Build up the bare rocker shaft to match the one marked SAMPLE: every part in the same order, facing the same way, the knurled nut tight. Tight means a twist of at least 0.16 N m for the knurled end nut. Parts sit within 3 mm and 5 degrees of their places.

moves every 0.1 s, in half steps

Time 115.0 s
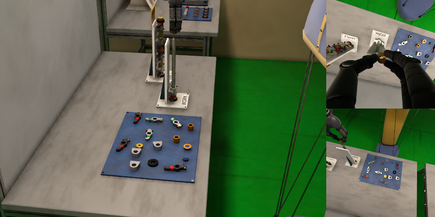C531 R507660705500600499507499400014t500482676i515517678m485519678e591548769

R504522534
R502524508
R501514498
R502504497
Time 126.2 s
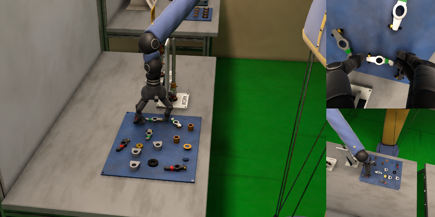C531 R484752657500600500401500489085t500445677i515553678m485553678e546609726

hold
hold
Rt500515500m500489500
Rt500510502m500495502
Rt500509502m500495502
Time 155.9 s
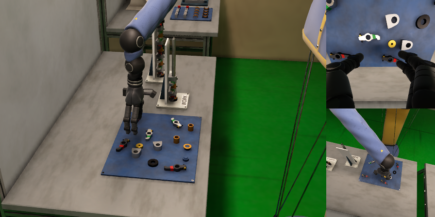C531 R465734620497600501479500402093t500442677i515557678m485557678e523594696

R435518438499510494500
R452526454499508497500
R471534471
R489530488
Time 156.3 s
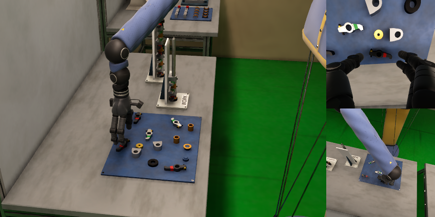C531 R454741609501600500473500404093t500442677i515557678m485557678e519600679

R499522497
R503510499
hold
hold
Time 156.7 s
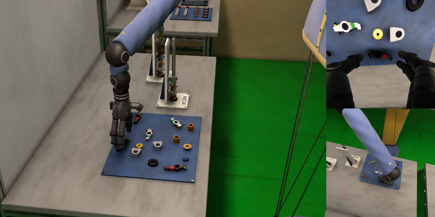C531 R454743609500600500473500404093t500442677i515557678m485557678e519602678

hold
R498510499
R497524501
R500534500
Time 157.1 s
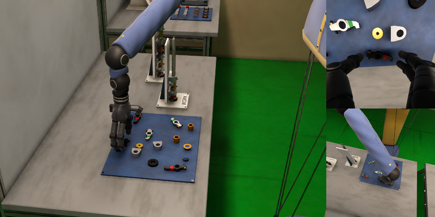C531 R453747609500600500474500404093t500442677i515557678m485557678e519604676

R501534498e501522477
R501524498
R501510498
hold
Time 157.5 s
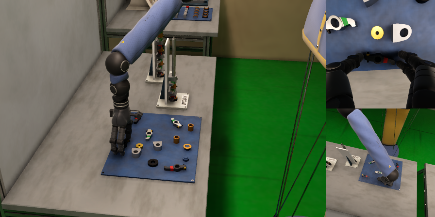C531 R453752609500600500473500404093t500442677i515557678m485557678e519607674

hold
hold
Rt500512500m500501500
Rt500515501
Rt500510502m500489500
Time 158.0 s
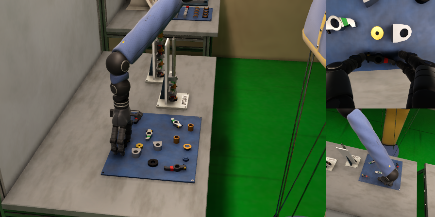C531 R453752609500600500473500404088t500447677i515557678m485557678e519607674

Rt500508502m500487500
Rt500507503
Rt500508502
Rt500510501
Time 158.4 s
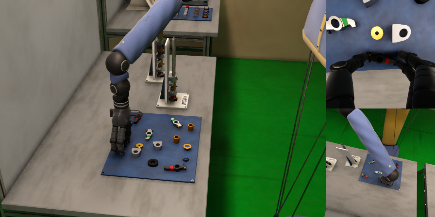C531 R453752609500600500473500404081t500453680i515557678m485555679e519607674

hold
Rm500488499
hold
hold
R503494499
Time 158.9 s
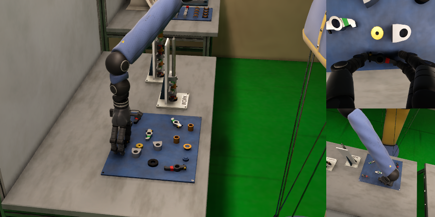C531 R453751609500600501473501404081t500453681i515557678m485556678e519607673

R503482499
R503464499
R505448503
R511434517
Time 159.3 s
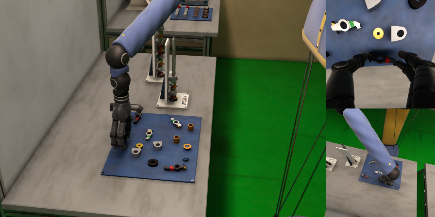C531 R454744610500600500473500404080t500454681i515557678m485556678e519603678

R519424529500498500500
R527420547501496498500e507448562
R536422558499496497500e515448575
R537420563499496497500e520448578
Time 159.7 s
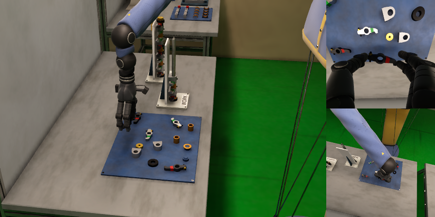C531 R460727621499600500476500403080t500454681i515557678m485556678e521592693

R538420566501494498500e526446580
R539420564501494498500e530452578
R540422563499496497500e532454574
R537422563499496497500e535450571
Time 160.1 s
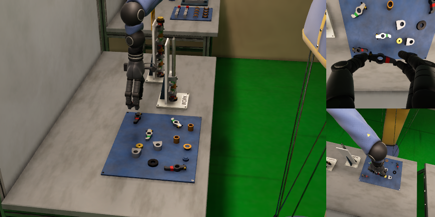C531 R468711635499600500480500402080t500454681i515557678m485556678e528580712

R537422563501496498500
R537420563501494498500
R537420563
R539420564501496498500
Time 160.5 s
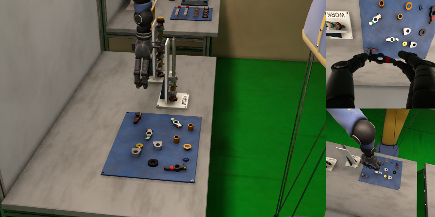C531 R476694649499600500483499401080t500454681i515557678m485556678e538570727

R539422564501494498500e547454560
R539422564
R537422563501496496500
R540424567501494496500
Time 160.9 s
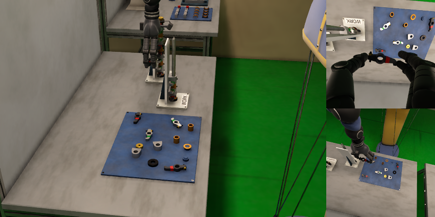C531 R484678664499600500487500401080t500454681i515557678m485556678e550560741

R540428567501494498500
R543432572501496498500e568468557
R546440576501496498500e570474554
R548452580501496498500e576486555
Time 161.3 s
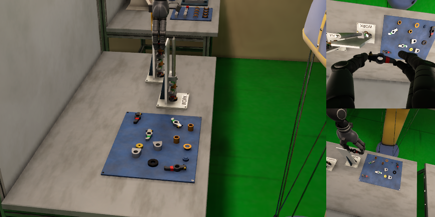C531 R493665680499600500491500400080t500454681i515557678m485556678e565554754

R551462586e582488554
R551472586501498498500e582478550
R550484584501496498500e578478542
R547496577e572484536
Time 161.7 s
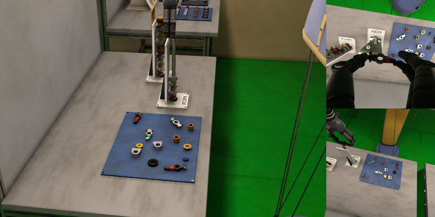C531 R504660700500600500493500400080t500454681i515557678m485556678e583549765

R543508569e564494530
R529516543e540506519
R513524516e511508505
R503520499e499512502
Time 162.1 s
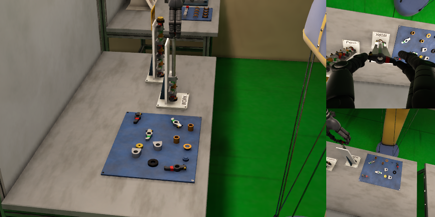C531 R508665708500600500493500400080t500454681i515557678m485556678e592549769

R499510497e499510502
Re500500500
hold
hold
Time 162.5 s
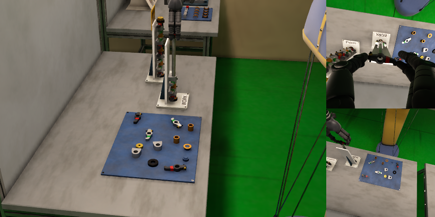C531 R508666708500600500493500400080t500454681i515557678m485556678e592550769

hold
R502506497
R502516497
R502520497
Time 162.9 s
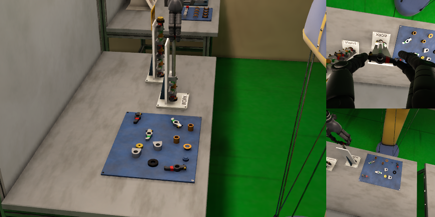C531 R508669708500600500493500400080t500454681i515557678m485556678e591550769

R502516497
R504514498
R504512498
R504512498
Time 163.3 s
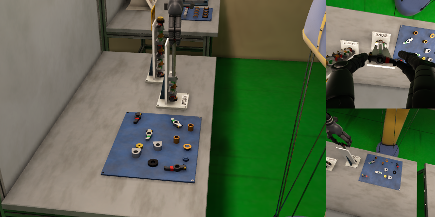C531 R508673708500600500493500400081t500453681i515557678m485556678e590552769

R504510498
R504506498
hold
hold
hold
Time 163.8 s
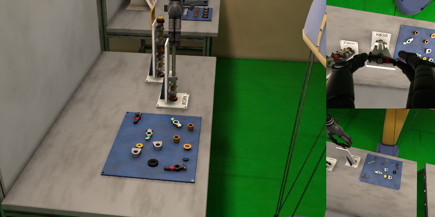C531 R508674708500600500493500400081t500453681i515557678m485556678e590553769

R504514498501498506500
R504532498502498511500
R507546497503500521500
R508552496505500529500
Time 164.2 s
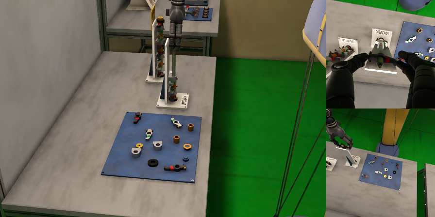C531 R508681708492600502494502400080t500453681i515557678m485556678e594556770

R509552497507500533500
R509552497507500533500t500509500e549532520
R508554496505500532500e548532518
R508562496503500531500e545534515
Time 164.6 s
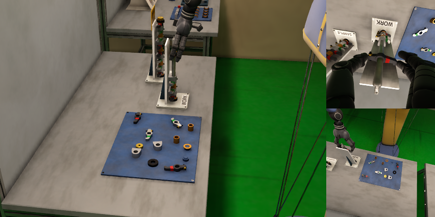C531 R509693708470595507493505400081t500453681i515557678m485556678e601563774

R507572497503500521500t500510500
R504578498501500510500
R502572497
R504560498
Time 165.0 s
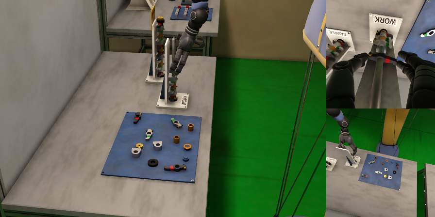C531 R509710708462592509492506400080t500454682i515557678m485556678e600569773

R504544498
R504530498
R504518498e504518498
R504510498e509516501
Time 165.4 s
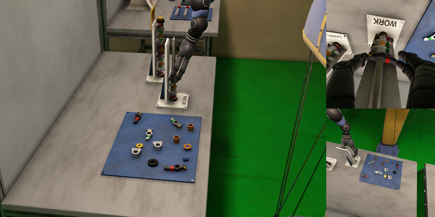C531 R509718708461592509493506400080t500454682i515557678m485556678e599573772

Re511512502
hold
hold
Rt500487499i500510500m500510500
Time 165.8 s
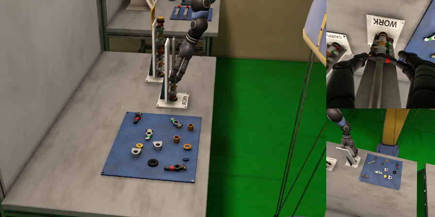C531 R509718708461592508493506400080t500454682i515557678m485556678e600574773

Rt500483499m500513499
Rt500483499i500510500m500513499
Rt500485498i500508500m500511499
Rt500493497i500506500m500506500
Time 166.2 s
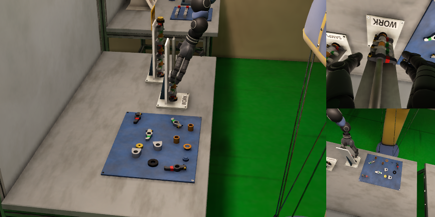C531 R509718708461592508493506400111t500436681i515568678m485569677e600575773

Rt500497497
Rt500500497i500502500
Rt500502498
Rt500503499
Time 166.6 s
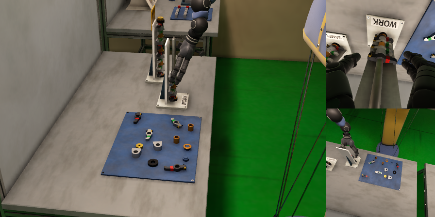C531 R509718708461592508493506400115t500435677i515572678m485573678e600575773

hold
hold
R515492496t500503500i500492500m500490501
R530486494t500506500i500489500m500487501
R546480492i500489500m500487501
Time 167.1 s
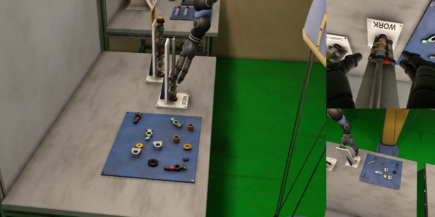C531 R512717708461592508493506400105t500438677i515566678m485565678e602574774

R554480483t500505500i500489500m500489500
R548486464501500496500i500489500m500489500
R532494444500498493500t500503500i500489500m500489500e466500490
R510506430499498490500t500505500i500488500m500488500
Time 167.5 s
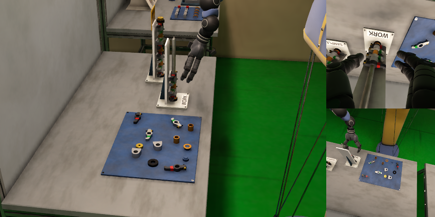C531 R522715699464593508494506400085t500443677i515552678m485550678e603574774

R494514422499498487500t500507500i500488500m500488500
R488516420500496486500t500508500i500488500m500488500
R490514421499496487500t500511500i500488500m500488500e407510453
R490514421499498487500t500512500i500488500m500487500e408510451
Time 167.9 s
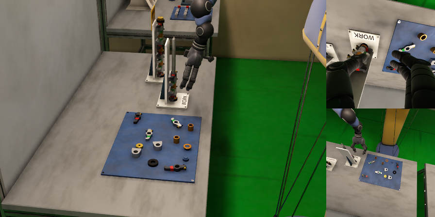C531 R520719682472596506496505400061t500454677i515537678m485536679e582577765

R489514423499498487500t500512500i500489500m500494500e413512450
R490516421499496487500t500513500i500494500m500494500e418516446
R488514420498496489500t500502499i500498499m500497499e423516442
R487516422498496489500t500505499i500495499m500493499e428514443
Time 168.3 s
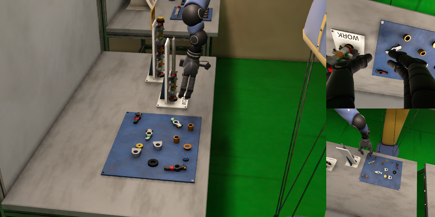C531 R517723665481598504499504400042t500465677i515529678m485529678e563580752

R489516423499498490500t500502500i500499500m500499500
R489514423499498490500t500507499i500497499m500497499
R489514423498496492500t500502500i500501500m500502500
R488514425498496492500t500502500i500499500m500499500
